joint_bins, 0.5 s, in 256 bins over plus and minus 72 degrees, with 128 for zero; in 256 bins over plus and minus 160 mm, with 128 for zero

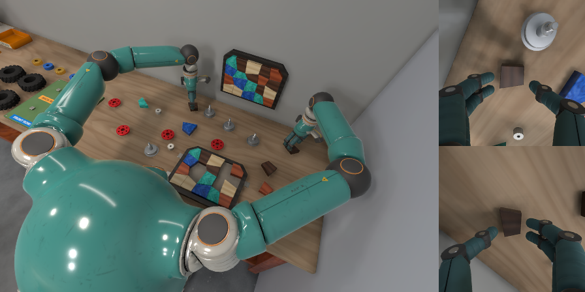R joints 106 72 -91 72 105 -80 -124, 589 -368 925, 1 2 -100, -82 57 0, 43, tips 0 -31 145, 12 30 147, -12 29 146. L joints 110 44 -84 66 -80 84 -105, 610 129 926, 1 -1 -100, -86 -50 0, 54, tips 0 36 146, 12 -35 146, -12 -35 147. Torso joints 435. Base. Camera -32 -247 1610, 55 18 -81, 41 -91 7

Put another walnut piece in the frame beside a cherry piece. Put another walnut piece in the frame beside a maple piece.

124 127 128 128 127 132 128 63 128 132 128 128 124 128 128 125 128 125 127 127 128 126 125 128 80 128 124 128 128 133 128 128 133 128 128 128 128 128
